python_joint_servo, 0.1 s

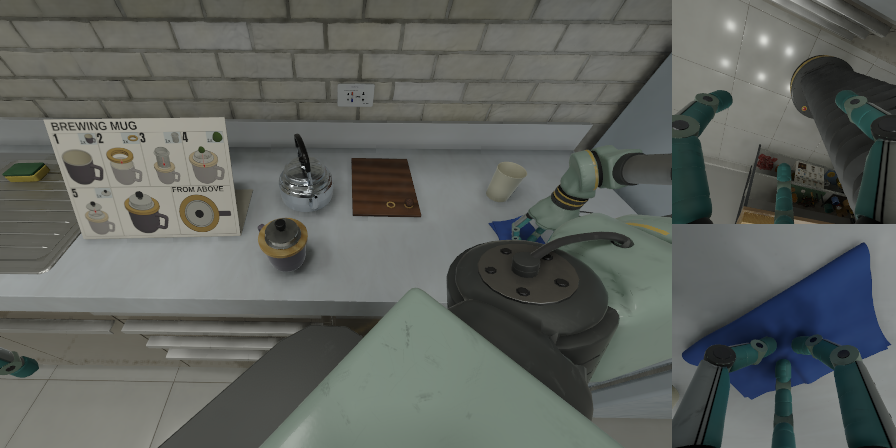R joints 69 121 -110 87 -91 62 39, 42 -714 17, 0 0 -100, 12 99 1, 20, tips 0 -18 146, 16 9 146, -16 8 147. L joints 110 50 -88 129 -108 116 -42, 363 207 253, 0 0 -100, 12 -99 0, 117, tips 0 67 147, 57 -33 147, -57 -33 147. Torso joints 422. Base. Head -44 48. Camera 80 -54 575, 48 -46 -75, -69 -72 0
right.servo_j([1.210, 2.106, -1.925, 1.522, -1.588, 1.083, 0.688])
right.gripper.move(0.020)
right.move_thumb(0.000, -0.018, 0.146)
right.move_index(0.016, 0.009, 0.146)
right.move_middle(-0.016, 0.008, 0.147)
left.servo_j([1.918, 0.865, -1.544, 2.245, -1.894, 2.029, -0.730])
left.gripper.move(0.117)
left.move_thumb(0.000, 0.067, 0.147)
left.move_index(0.057, -0.033, 0.147)
left.move_middle(-0.057, -0.033, 0.147)
torso.move(0.422)
base.move(0.000, 0.000, 0.000)
head.move(-0.761, 0.846)

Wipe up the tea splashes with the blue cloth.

right.servo_j([1.177, 2.142, -1.927, 1.668, -1.651, 1.021, 0.835])
right.gripper.move(0.024)
right.move_thumb(0.000, -0.019, 0.147)
right.move_index(0.018, 0.009, 0.148)
right.move_middle(-0.018, 0.009, 0.148)
left.servo_j([1.919, 0.863, -1.544, 2.245, -1.893, 2.030, -0.729])
left.move_thumb(0.000, 0.066, 0.147)
left.move_index(0.058, -0.033, 0.147)
left.move_middle(-0.058, -0.033, 0.147)
